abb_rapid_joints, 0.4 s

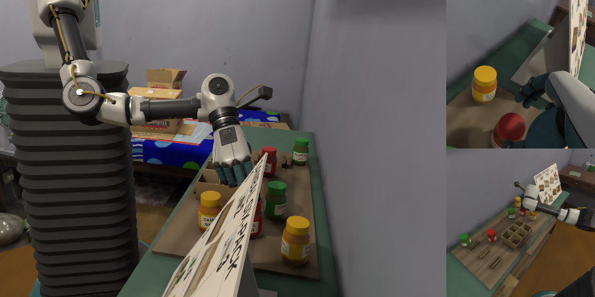R joints 12 37 81 -6 -81 105, 446 -598 122, 34 -10 -94, -21 -98 3, 54, tips 15 12 124, 24 81 125, 7 81 126, -10 40 66, -22 39 60. Torso joints 421. Base. Camera 263 -1209 450, 18 92 -36, 98 -17 4
MoveAbsJ [11.9,36.5,81.1,-5.5,-81.5,105.2], vmax, fine, tool0;
g_MoveTo 53.6;
Set_thumb [14.7,12.3,124.5];
Set_index [23.9,81.0,125.4];
Set_middle [6.6,80.8,125.8];
Set_ring [-9.8,40.3,65.8];
Set_little [-21.6,38.8,59.6];
Set_torso [421.4];
Set_base [0.0,0.0,0.0];

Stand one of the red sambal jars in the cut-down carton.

MoveAbsJ [11.8,36.1,80.5,-6.1,-80.7,105.4], vmax, fine, tool0;
g_MoveTo 53.5;
Set_thumb [14.8,12.4,124.5];
Set_ring [-9.8,40.3,65.9];
Set_little [-21.4,38.8,59.5];
Set_base [-0.1,-0.2,0.0];
